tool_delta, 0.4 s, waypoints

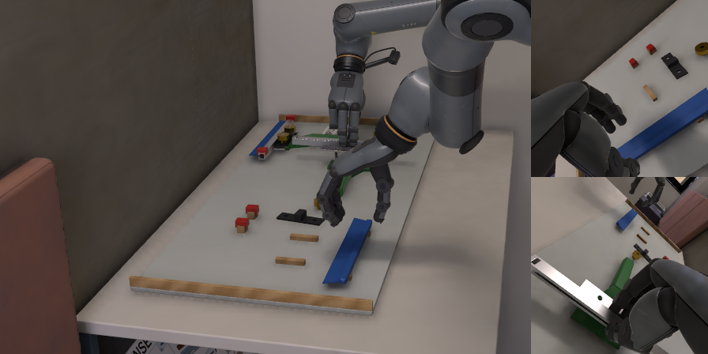R 147 586 1717, -4 100 -3, -26 -4 -97, 9, tips 17 32 123, 24 57 125, 6 57 124, -14 43 56. L 120 554 1270, 1 100 0, 96 -1 -28, 46, tips 17 -16 124, 26 -78 125, 6 -78 124, -15 -79 121. Camera 650, -2 36 93, 100 5 0

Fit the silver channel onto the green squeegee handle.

R500500510500500500491t502519493i499489496m500490495r500500500 L500500500t500500500i500500500m500500500
